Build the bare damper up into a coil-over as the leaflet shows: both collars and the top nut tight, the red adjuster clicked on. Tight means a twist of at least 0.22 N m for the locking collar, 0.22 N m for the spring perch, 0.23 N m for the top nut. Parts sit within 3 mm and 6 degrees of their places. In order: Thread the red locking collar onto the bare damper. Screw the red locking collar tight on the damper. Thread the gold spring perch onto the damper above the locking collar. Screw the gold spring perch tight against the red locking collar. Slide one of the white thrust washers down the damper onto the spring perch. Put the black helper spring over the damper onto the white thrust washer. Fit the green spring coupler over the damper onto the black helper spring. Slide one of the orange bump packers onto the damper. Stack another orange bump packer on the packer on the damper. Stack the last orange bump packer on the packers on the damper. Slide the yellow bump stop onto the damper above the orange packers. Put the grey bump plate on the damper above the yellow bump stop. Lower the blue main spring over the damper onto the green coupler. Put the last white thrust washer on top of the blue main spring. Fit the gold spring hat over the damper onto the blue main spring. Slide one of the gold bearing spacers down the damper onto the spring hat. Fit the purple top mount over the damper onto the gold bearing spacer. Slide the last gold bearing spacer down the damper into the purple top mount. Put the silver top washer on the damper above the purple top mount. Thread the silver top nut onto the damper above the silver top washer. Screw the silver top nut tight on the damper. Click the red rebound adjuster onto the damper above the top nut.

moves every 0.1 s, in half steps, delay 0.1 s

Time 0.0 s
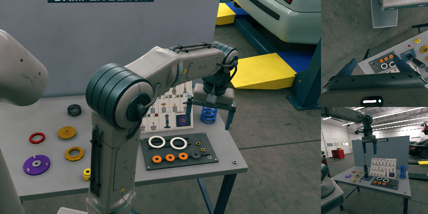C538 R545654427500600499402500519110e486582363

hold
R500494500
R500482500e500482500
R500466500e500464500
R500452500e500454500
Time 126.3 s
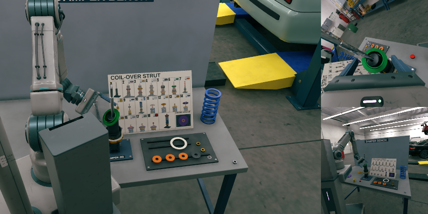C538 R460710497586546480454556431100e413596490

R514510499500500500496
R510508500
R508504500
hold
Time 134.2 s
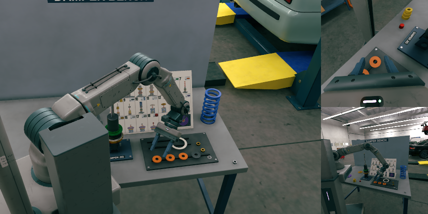C538 R512751485461570441417500555056e493640484

R494538491
R497534495
R498522499
hold
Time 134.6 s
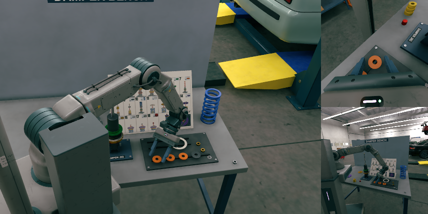C538 R510759483460570440417500555056e494645485

hold
R500500500500500500479
hold
hold
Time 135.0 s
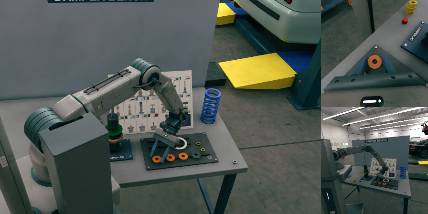C538 R510759483460570440417500555039e494646485

hold
R500496500
R498472500500500500495
R494442501
R483414506500494500500
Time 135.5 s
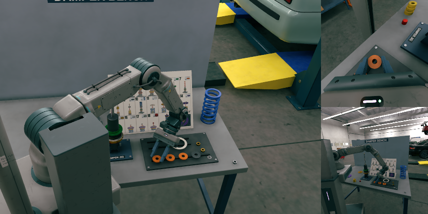C538 R510757483460570440417500555040e494644485

R469400509500488500500e468406497
R460394514500486500500
R458394514498484500500
R454396515498482500500
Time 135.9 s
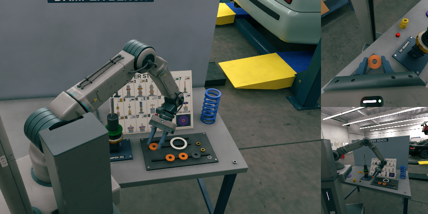C538 R505738485465571438413500549040e487625484

R454398515498482500500
R458396512500480502500
R460394512500478502500
R460394512498478500500
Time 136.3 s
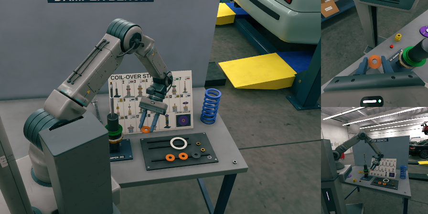C538 R495713489475571434406499535040e472603481

R460394512498476500500e447432469
R461394509498472500500
R465394506498470500500
R461394507498470500500
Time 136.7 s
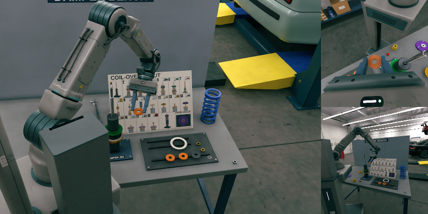C538 R488694491486570430402500520040e463592476

R457396508500472500500
R449402510500474500500
R439408513498476500500
R427420520498482500500
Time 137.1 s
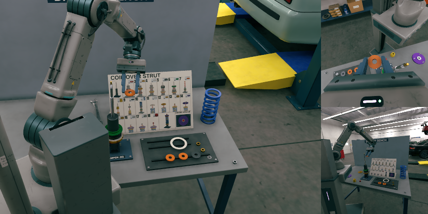C538 R477670493502571429400500497040e448578465

R421440523498490500500
R436482517500496500500
R460520512500498500500
R483524506
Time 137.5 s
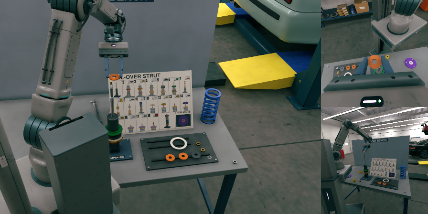C538 R464660497507570429401500489040e442576463

hold
hold
hold
R500524500
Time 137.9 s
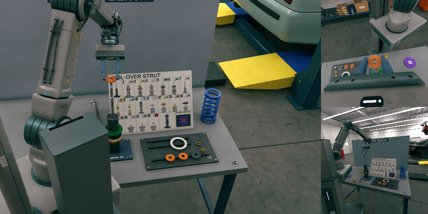C538 R462663498508570429401500489040e442577465

R500550500e515514521
R500566500
R502568501
R500556500
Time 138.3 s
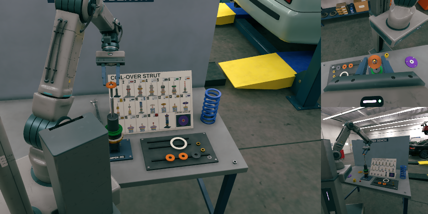C538 R462673498507570429401500489040e445580470

R498544500
R498550500
R500566500
R500580500
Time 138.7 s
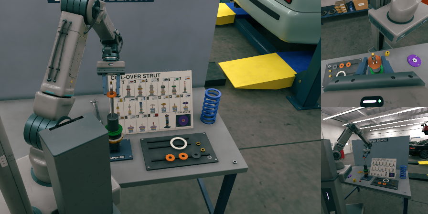C538 R462685498508570429401500489040e447585476

R500586500
R500586500
R500580500
R500558500e515534527
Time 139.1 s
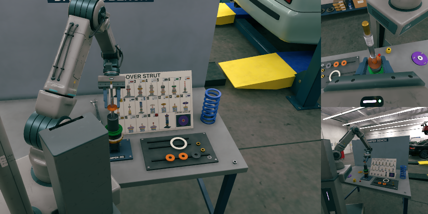C538 R462700498508570429401500489040e449591483

R500536500
R500516500
hold
hold
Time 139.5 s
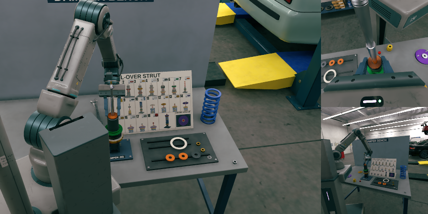C538 R462709498508570429401500489040e451596487

R500500500
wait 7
R500500500500500500516
hold
R500502500
hold
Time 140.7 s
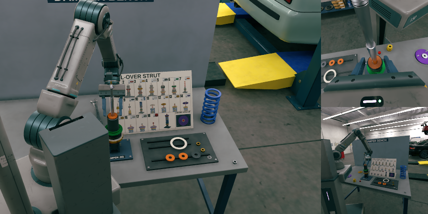C538 R462709498508570429401500489056e451596487

R499496504
R498478517
R500462533
R515454546500494500500
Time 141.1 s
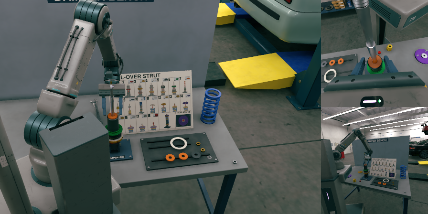C538 R462706500508570429401500489056e450596486

R536464545500488500500
R564500526500482500500
R585534502500478502500
R592554488500474500500
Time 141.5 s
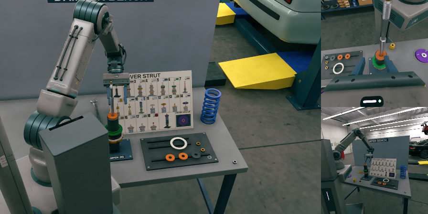C538 R471703507514570430402500480056e453598488

R588558483500470500500
R583562478500468500500
R580564473500466498500e529526508
R575568468500464498500
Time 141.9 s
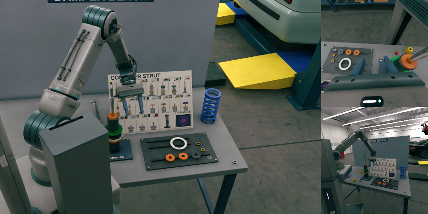C538 R490715503528570434409499460056e458604490

R572570464500462498500
R572570464500462498500
R575568468500462498500
R577564471500464500500
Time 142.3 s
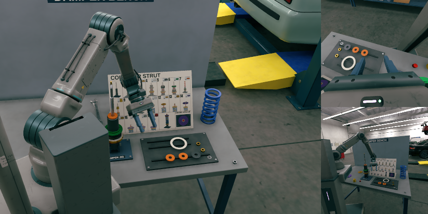C538 R505730495545569443422499437056e462611493

R580562473502464501500
R578564475502466501500
R571564479502472501500e528548512
R550560484502482500500e524548513
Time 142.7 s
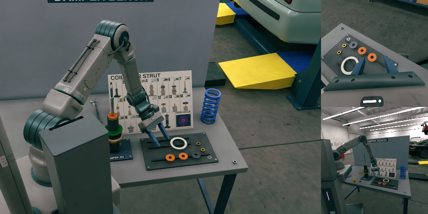C538 R521743490556570456440498420056e467620495

R528548489502492500500e517540510
R509528496e506522507
Re499508504
hold
